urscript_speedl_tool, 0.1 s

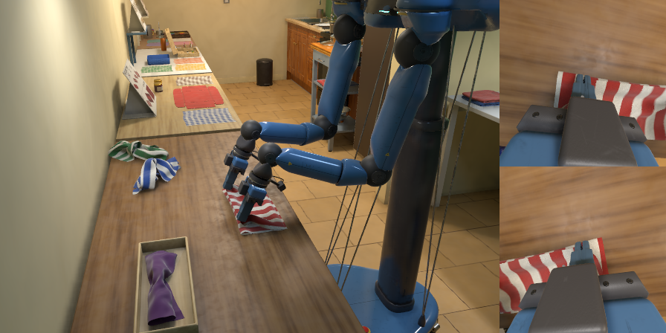R -94 702 1348, -40 91 -8, -20 0 98, 2. L -38 702 1134, -40 91 -8, -20 0 98, 2. Base. Camera 1540, -1 42 91, 100 2 0

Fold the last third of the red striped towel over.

speedl(in_tool([-0.002, 0.015, 0.048, 0.00, 0.00, 0.00]), a=5) # right
rq_move(245) # right
speedl(in_tool([-0.001, 0.014, 0.048, 0.00, 0.00, 0.00]), a=5) # left
rq_move(255) # left
set_base([0.000, 0.000, 0.00])
